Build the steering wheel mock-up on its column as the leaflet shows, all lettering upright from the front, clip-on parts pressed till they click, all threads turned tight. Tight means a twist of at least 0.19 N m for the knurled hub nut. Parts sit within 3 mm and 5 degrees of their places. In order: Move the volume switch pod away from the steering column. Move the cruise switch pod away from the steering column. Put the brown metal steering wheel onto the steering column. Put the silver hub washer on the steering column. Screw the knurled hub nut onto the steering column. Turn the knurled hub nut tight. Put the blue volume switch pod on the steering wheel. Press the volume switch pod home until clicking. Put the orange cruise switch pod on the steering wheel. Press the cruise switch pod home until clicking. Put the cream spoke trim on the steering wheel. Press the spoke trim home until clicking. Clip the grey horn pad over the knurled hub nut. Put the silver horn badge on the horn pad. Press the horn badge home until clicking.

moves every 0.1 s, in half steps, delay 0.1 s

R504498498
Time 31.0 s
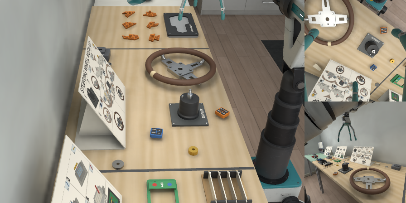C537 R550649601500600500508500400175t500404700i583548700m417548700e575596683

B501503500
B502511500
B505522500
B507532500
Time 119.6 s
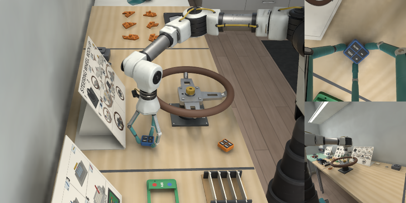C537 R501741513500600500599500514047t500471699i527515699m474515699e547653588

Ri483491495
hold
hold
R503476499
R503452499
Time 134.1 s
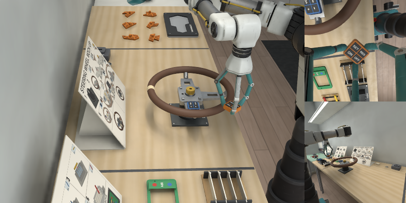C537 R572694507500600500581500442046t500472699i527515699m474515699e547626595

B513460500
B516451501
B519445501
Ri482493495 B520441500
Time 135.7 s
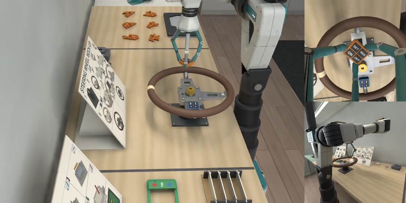C537 R539694585500600499581499442047t500472699i526516699m474515699e513626667

hold
hold
hold
R501498505500496500500 B500500500
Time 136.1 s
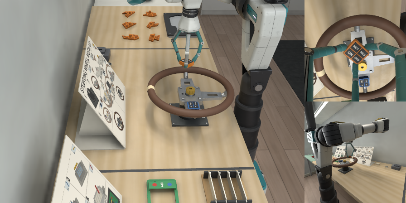C537 R539694583500600500581500442047t500472699i526516699m474515699e514626668

R503502502500478500500
R505506499500454500500
R506510497500430500500
R508512498500414500500
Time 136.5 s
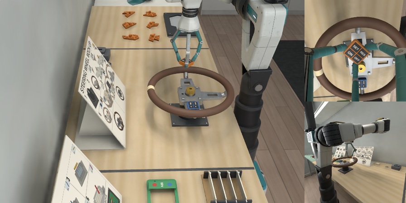C537 R539695584500600500589500455047t500472699i526516699m474515699e513628668

R508512498500406500500
R508514498500404500500
R507514500499402502500
R507514500499402502500
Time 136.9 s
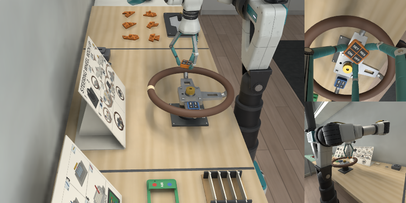C537 R540697584500600500600500505047t500472699i526516699m474515699e513632667

R509514501499402502500e502516508
R508512498500402500500
R508514498500402500500
R508514498500402500500
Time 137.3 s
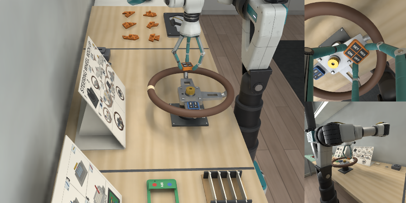C537 R541700584500600500582500557047t500472699i526516699m474515699e512635667

R507514500500402500500
R507514500499400502500
R508514498499400502500t500508498m518494495
R508514498500402500500
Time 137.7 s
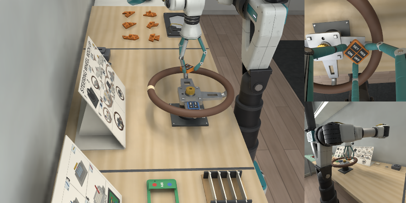C537 R542703584500600500540500592047t500472699i526516699m474516699e512638667

R507518500500402500500
R507526500500408500500
R507538500500430500500
R507546500500456500500
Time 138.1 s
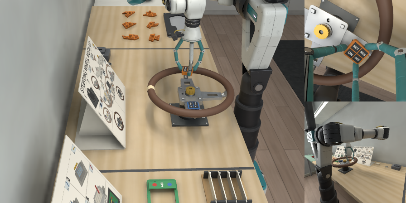C537 R542706584500600500488501599047t500472699i527516699m474516699e512642667

R504540498500478500500
R503526499t500508499i481494495
hold
R501504498
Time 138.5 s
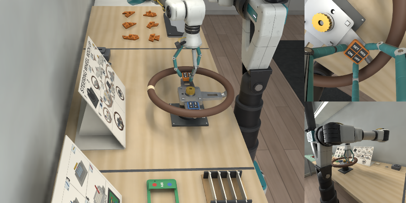C537 R543712584501600500474500596047t500472699i526516699m474516699e512646667

R502500497
hold
hold
R503500495501500503500
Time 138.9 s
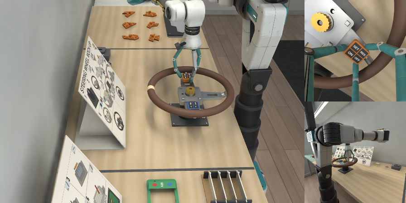C537 R543713584501600500474501596047t500472699i526517699m474516699e512646667

R503504490
R504508489
R503512490
R503516495
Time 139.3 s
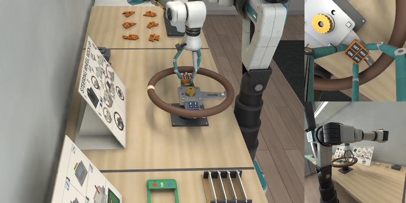C537 R543714583499600500474500596047t500472699i526517699m474516699e512647665

R502518497e501502505
R502514497e501502505
hold
hold
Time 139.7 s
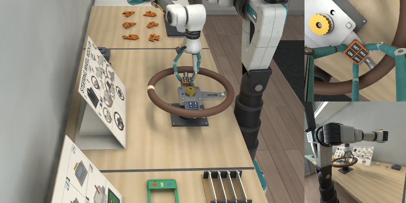C537 R543717583499600500474500596047t500473699i526517699m474516699e512647665

hold
Rt500503499i491496498m509497498
Rt500499500i500500501m500500501
Ri501500500m499500500
Rt500499500i501501500m499501500
Rt500498500i501501499m499501499
Rt500497500i502502500m498502500
Rt500493500i505502500m495503500
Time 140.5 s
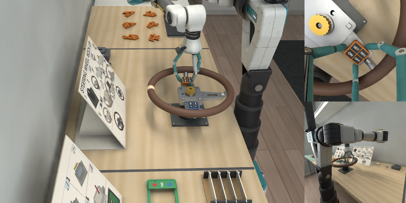C537 R543717583499600500474500596052t500470699i528518699m471518699e512647665

Rt500494500i504501500m496502500
Rt500495500i502500500m499500500
Rt500495501m500499500
R502492497t500495501
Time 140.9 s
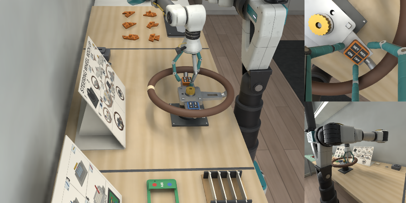C537 R543717583499600500474500596060t500466699i532519699m468519699e512647665

R502484497t500494501
R501476498t500494501
R498472499i500499500
R497476501t500501500
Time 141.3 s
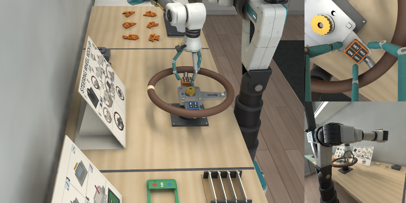C537 R543714583499600500474500596064t500460700i532519699m467519699e512645665

hold
hold
Rt500501500
hold
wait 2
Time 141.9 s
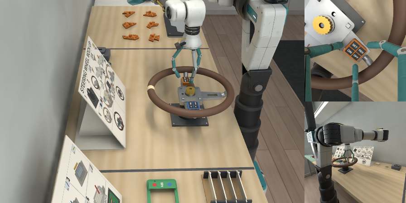C537 R542712583499600500474500596062t500462700i532519699m467519699e512644666

hold
hold
R503500499
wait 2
Rt500506500i495497500m504497500
Rt500512500i490494500m509494500
Rt500513500i490494500m510494500
Rt500513500i489494500m510494500
Rt500506500i496498500m509495500
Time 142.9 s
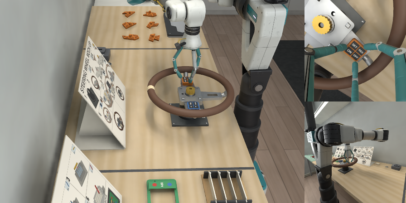C537 R542713583499600500474500596038t500476700i522513700m477513699e512645666

Rt500504500i496498500m504498500
Rt500503499
Rt500508498i491495498m506497498
R501502498t500500499i499499500m502499500
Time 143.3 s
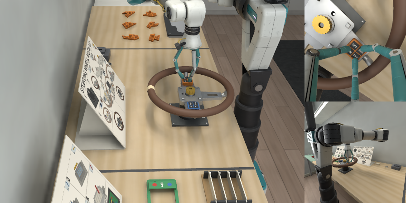C537 R542713583499600500474500596025t500483699i517510699m483510699e512645666

R501508498t500497501
R501514498t500496501i503502501m498501501
R503518499
R503524499
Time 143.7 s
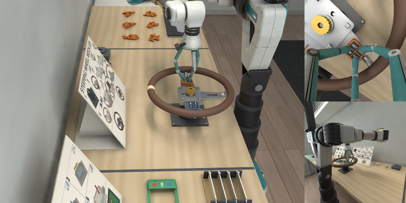C537 R542713583499600500474500596022t500482699i515509699m485509699e512645666

R503530499
R501532498i500500501m500500501
Rt500505499i492495498m508495498
Rt500513496i482489494m518489494
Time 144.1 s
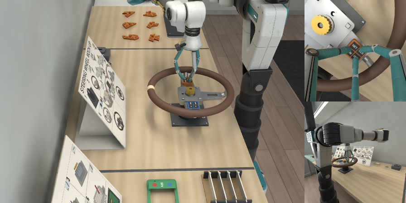C537 R542714583499600499474501596022t500483698i515509698m485509698e512646666

R501530498503500499500t500523492i471482488m529483488
Rt500526490i471482485m528483485
R499522509t500515496i483492492m517493492
R499520509t500509499i488495496m512496496
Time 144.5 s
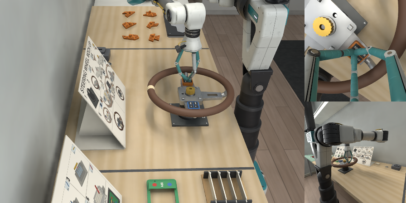C537 R542715582500600499473501596000t500492694i504500694m496499694e512647666

R499508509t500499502i499502500m502502500
R498494508t500480505i518513505m482513505
R483478506t500468505i531520505m469521505
R464462502t500467504i532520504m468520504
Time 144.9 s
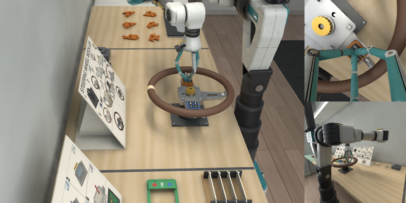C537 R542714583500600499473500596016t500483696i512506696m488506696e512646667

R436444502502504501500t500478501i524514501m475516501
R413428510502510501500t500495500i506504500m493504500
R394424527500518500500t500502500i499499500m501499500
R384428549500526500500
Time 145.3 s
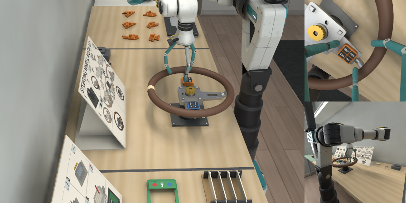C537 R531706585500600500476500597079t500455699i540523699m460524699e514640672

R376434567500534500500i498499500m503498500
R375440580500542500500
R372444586499546502500e541476570
R372446586501546503500e536474558
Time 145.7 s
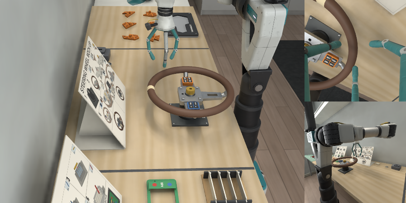C537 R510695595500600500496500600073t500457699i537522699m463521699e520636684

R368446581501546503500e527476541
R364444576502546501500e517472523
R361446570502548501500e507478508
R358444566501548503500e498476492
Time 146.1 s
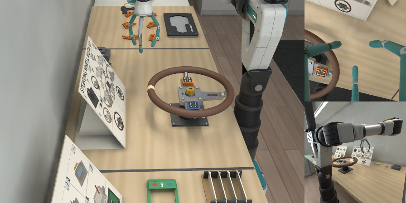C537 R488687609500600500522500598073t500457699i537522699m463521699e523632688

R357448560501548503500e490472478
R356452553501546503500e482476464
R356474549501546503500e476482454
R362506543501544503500
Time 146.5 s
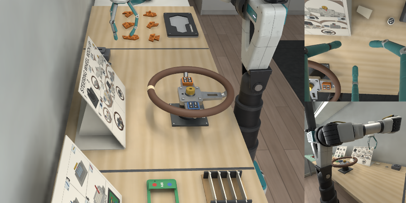C537 R464678619501600499547500588073t500457699i537522699m463521699e520628683

R383548534501536503500
R407586525502528504500
R438614515502518504500
R463628509
